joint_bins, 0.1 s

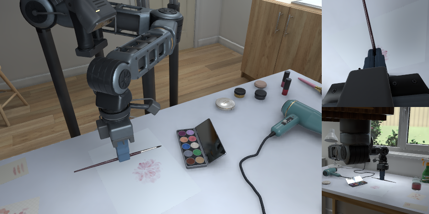R joints -104 82 90 111 -82 -92 43, 608 394 88, 0 1 -100, -77 -64 -1, 6. Torso joints 227. Camera 997 641 545, -77 -28 -57, -32 95 -3

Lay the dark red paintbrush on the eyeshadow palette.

123 130 127 125 126 127 114 0 126
